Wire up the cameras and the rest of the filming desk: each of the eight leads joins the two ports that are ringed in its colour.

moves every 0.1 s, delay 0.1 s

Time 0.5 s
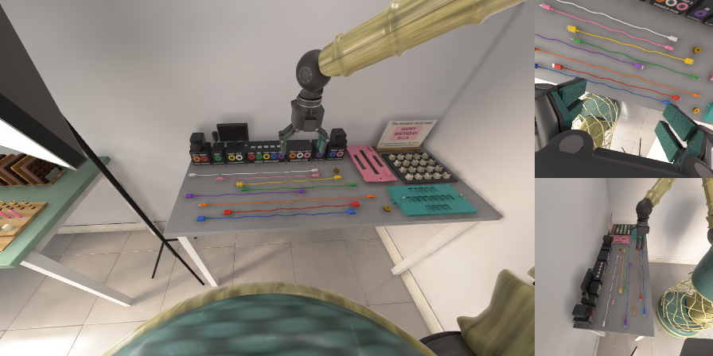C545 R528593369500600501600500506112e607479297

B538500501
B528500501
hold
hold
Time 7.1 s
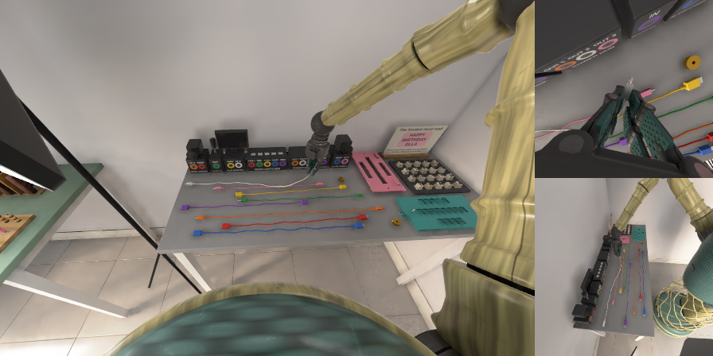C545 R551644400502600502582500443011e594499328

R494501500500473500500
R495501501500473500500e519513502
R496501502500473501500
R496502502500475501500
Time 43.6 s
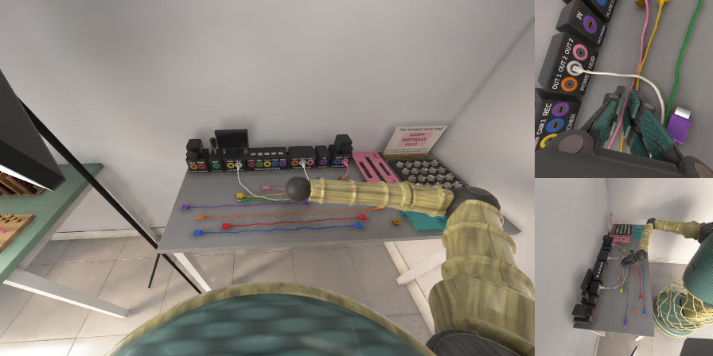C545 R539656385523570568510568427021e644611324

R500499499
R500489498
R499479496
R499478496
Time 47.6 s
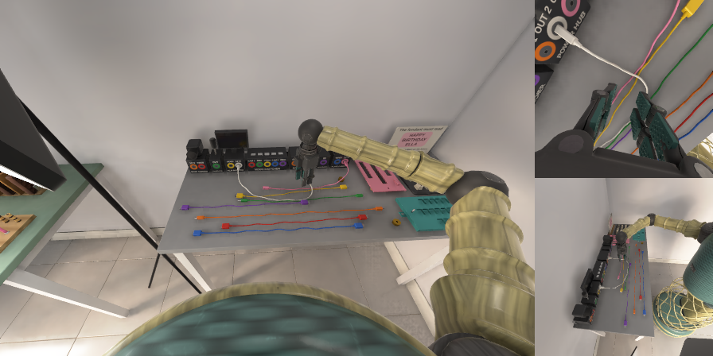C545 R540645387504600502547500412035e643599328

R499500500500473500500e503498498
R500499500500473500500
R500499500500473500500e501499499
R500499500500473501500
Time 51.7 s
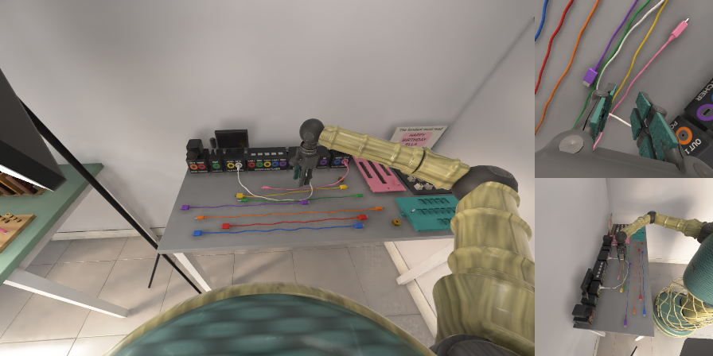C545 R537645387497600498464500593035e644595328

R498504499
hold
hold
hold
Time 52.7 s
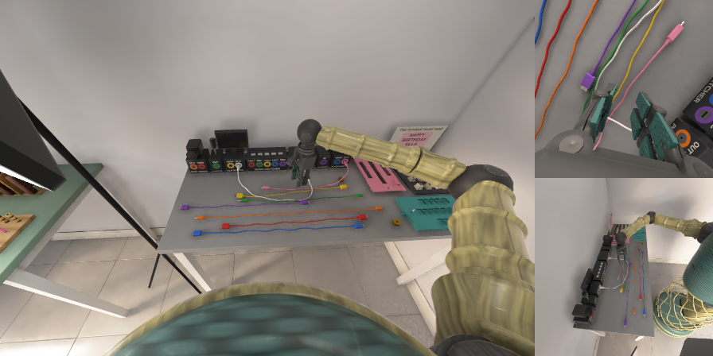C545 R534644387496600499468500595035e642594330

R453498502500520499500e466504526
R452500502500521499500e463504526
R458505501500517500500e467506521
R466509501501511500500e475506515
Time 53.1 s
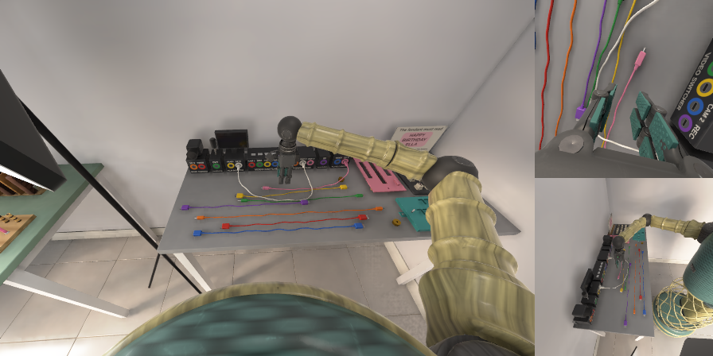C545 R515643387497600499495501600035e628596340

R477509500501505500500e482505510
R486507500e488505506
R493505500
R497502500
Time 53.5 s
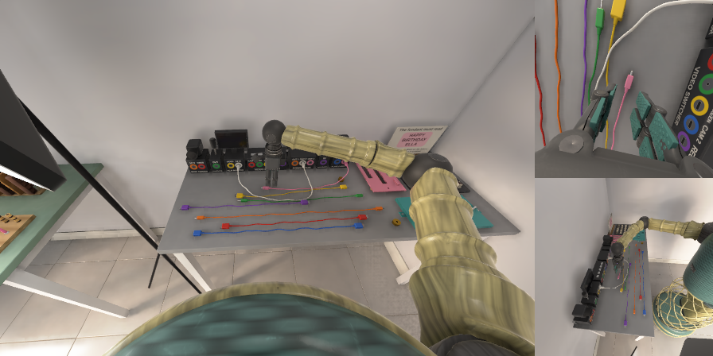C545 R504646388497600500506500600035e619598345

R499500500
hold
hold
R500500500
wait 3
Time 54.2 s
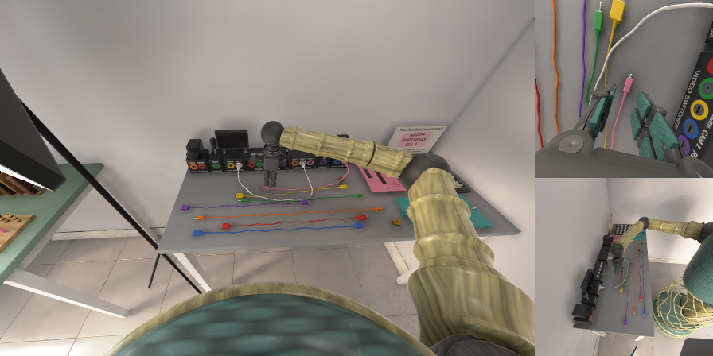C545 R503647388497600500506500600035e618598346

R499508501500500500485
R499517502500499501500
R499521502e500511498
R500520501e499513498
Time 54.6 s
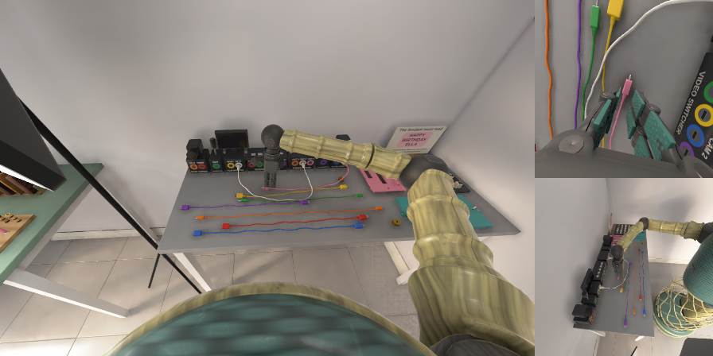C545 R503652389496600500505500600020e618599346

R499515500
R499509500
R500505500
R500503500
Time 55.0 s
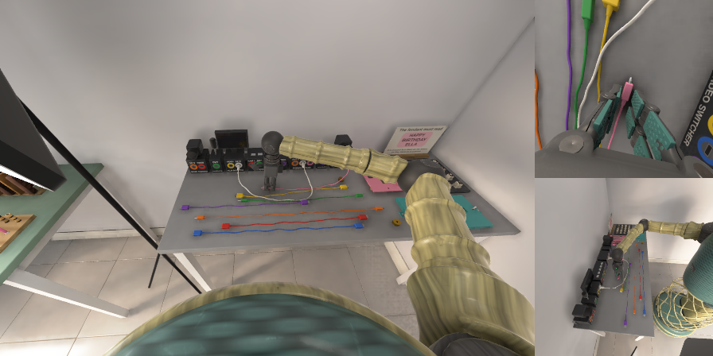C545 R503658389496600500505500600020e618603345

hold
hold
R500499500500500500480
hold
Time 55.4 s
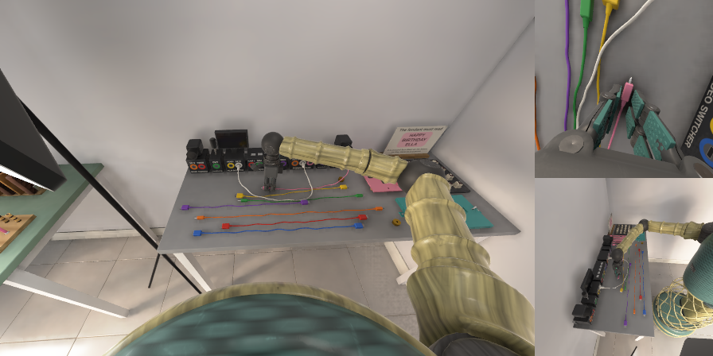C545 R503658389496600500505500600020e618604345

hold
hold
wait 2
R502489500
R505477502e504489500
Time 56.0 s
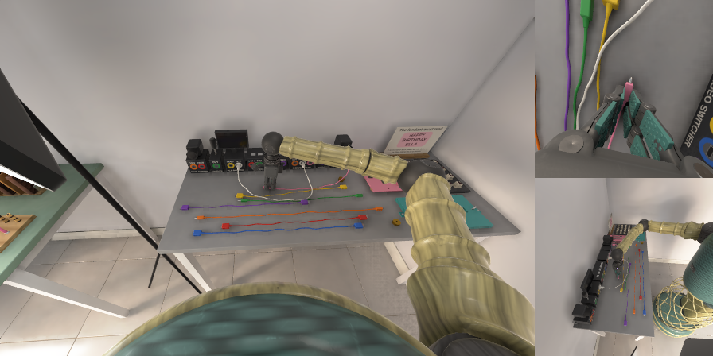C545 R503658389496600500505500600011e618603345

R509469503500501500500e506487499
R513469504500503500500e509486497
R518478504499512500500e513489494
R523489505499521500500e516495491
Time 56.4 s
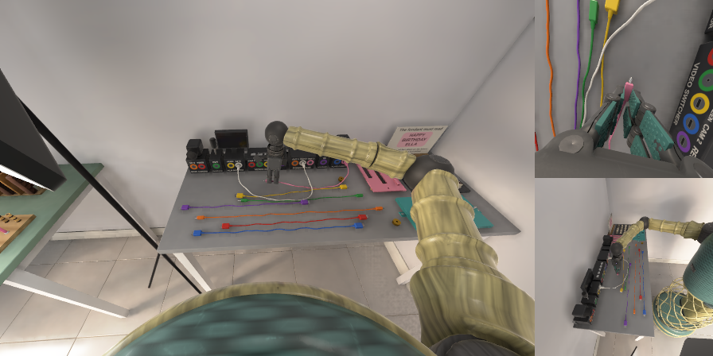C545 R507646390496600501507500600011e621598344

R527496506500525499500e518499489
R529498506500525499500e520499487
R530499506500525500500e520500486
R530500506500526500500e521500485
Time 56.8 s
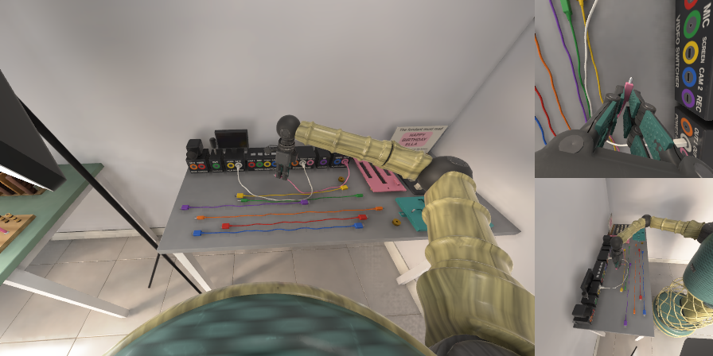C545 R518643392496600501541500591011e629597339

R530500506500526500500e519499486
R530500506500526499500e518500486
R531500506500526499500e517500486
R530500506500525499500e517498486
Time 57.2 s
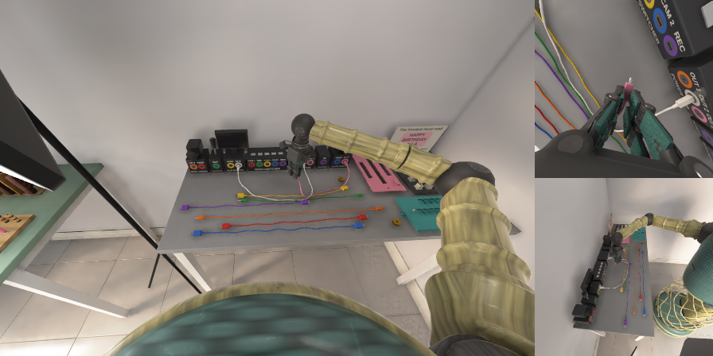C545 R532643395497600503573501568011e638596333

R530499506501525500500e516498486
R529499506501526500500e515500486
R527501507500525500500
R524503510500523499500
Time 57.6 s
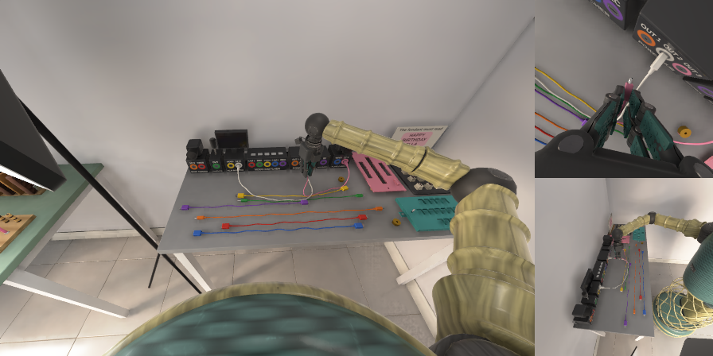C545 R545643398498600504594500535011e645596327

R518506513500518499500
R513508516500512500500
R508509516e497506502
R503509513501501500500e496507503
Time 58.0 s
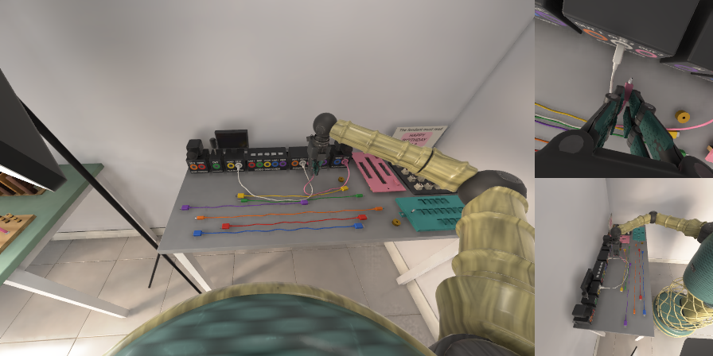C545 R554646404499600504600500508011e647596325

R500506508
R499502504
hold
hold
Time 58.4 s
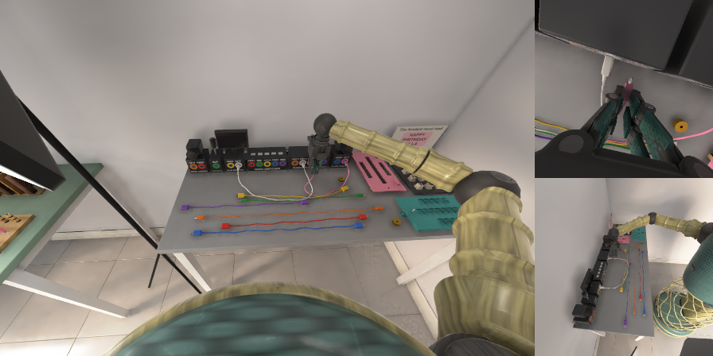C545 R555648408499600505600500506011e646597326

hold
hold
hold
R500500504
R500500508
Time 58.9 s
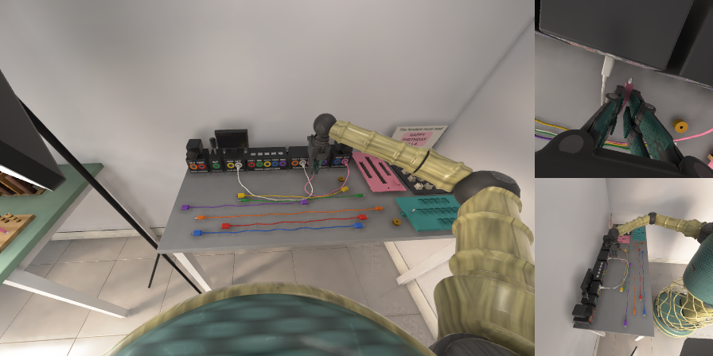C545 R555648408499600505600500507011e646597326

R500499510
R500499510
R500499508
R499500506
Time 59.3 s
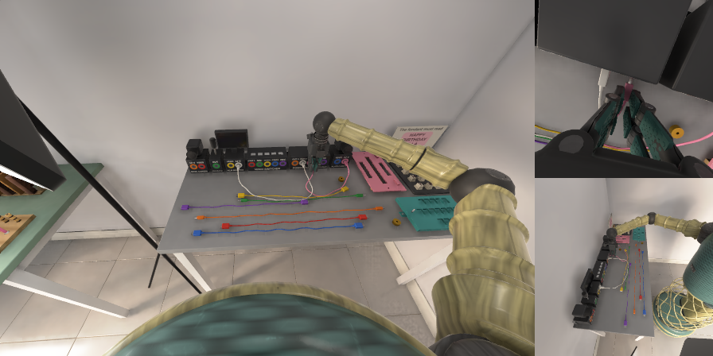C545 R555648413499600504600500507011e644597327

R499500505
R499500506e496503503
R499501508e496503503
R500502507e496503503
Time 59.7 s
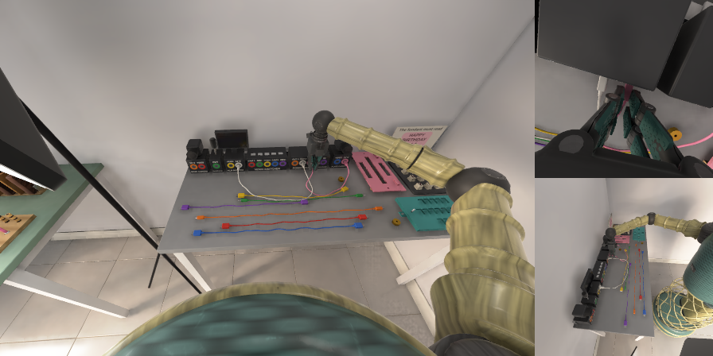C545 R555648415499600504600500507011e643597329

R500502508
R500502508
hold
hold
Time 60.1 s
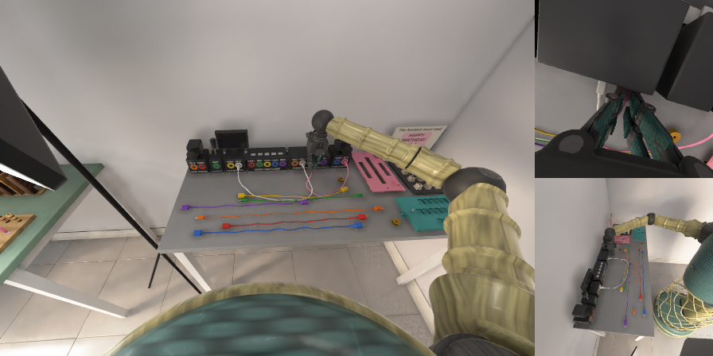C545 R555648416499600503600500507011e641598330

R500502504
R500502501
hold
R500501501
hold
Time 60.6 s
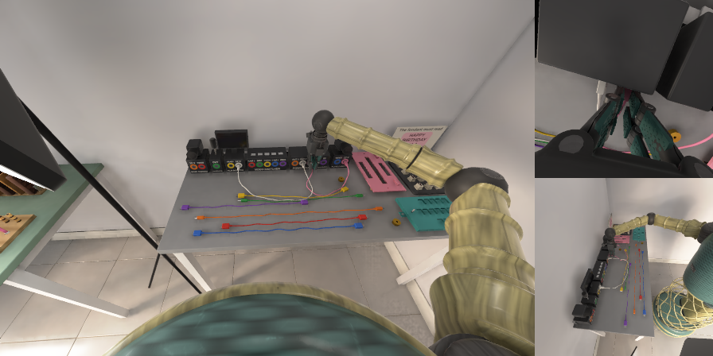C545 R555648415499600504600500507011e642597329

hold
R500501500500500500510
R500499499500500500508
R500490496
R499477494500500500523e504491498
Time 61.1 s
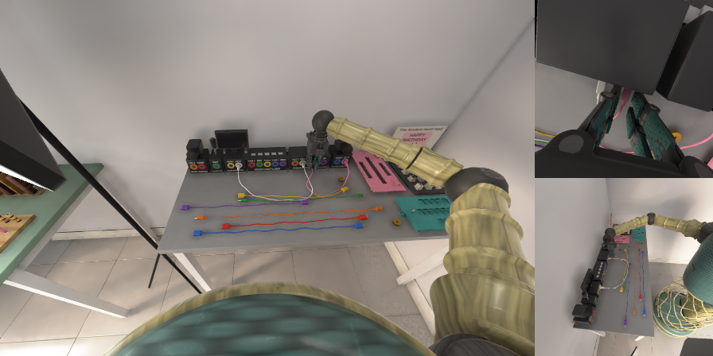C545 R555649415499600504600500507019e642597329

R496468490e503489499
R491467487500498500500e502488500
R481476485500490500500e498492503
R470488483500480500500e490498509
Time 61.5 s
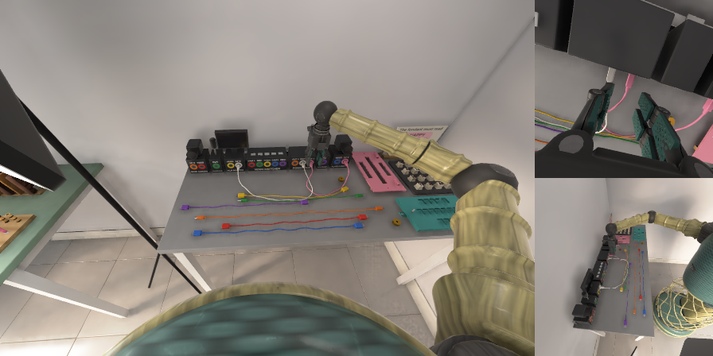C545 R553636411499600505600501508042e643592328

R461497483499475499500e485500513
R456500482499474500500e482501515
R454500481500474500500e480501516
R455500480500474500500e479502516
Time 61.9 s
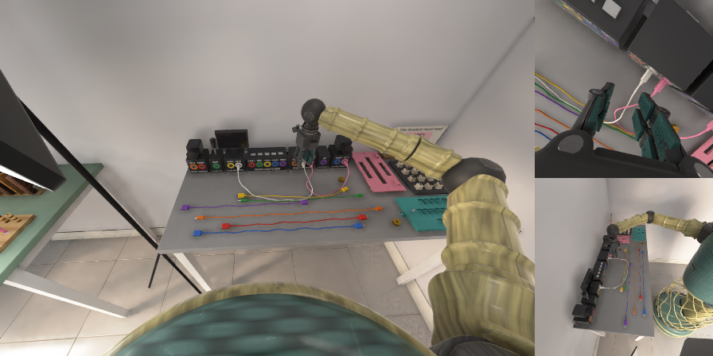C545 R538634403498600504591500541042e638592333

R455500481499474500500e477501517
R455501481499474500500e475503517
R455500481500474500500e474501517
R455500481500474501500e474501516
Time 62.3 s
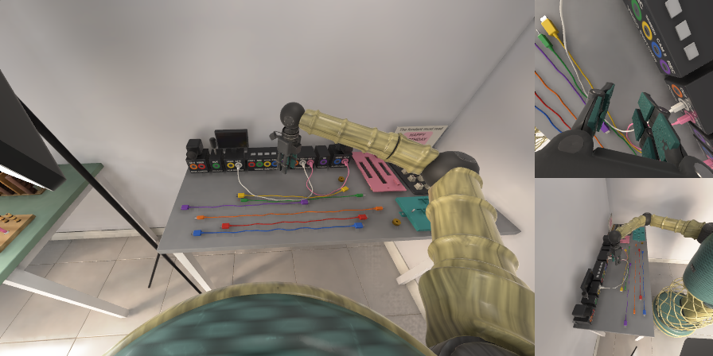C545 R518634395498600503568500573042e627593341

R455500481500474501500e472502516
R456501481500474500500e470502516
R456502481500474500500e467503516
R457502482500475500500e467502515
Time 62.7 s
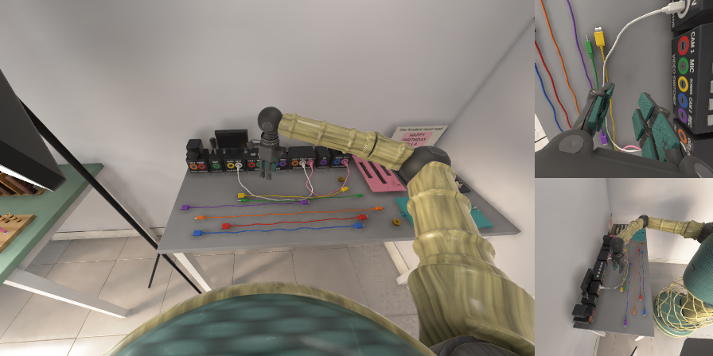C545 R499634386497600502534500594042e614593348

R463507484500478500500e471503512
R470512487500483500500e476505509
R477519490500491501500e481509506
R482523492500497501500e487513503
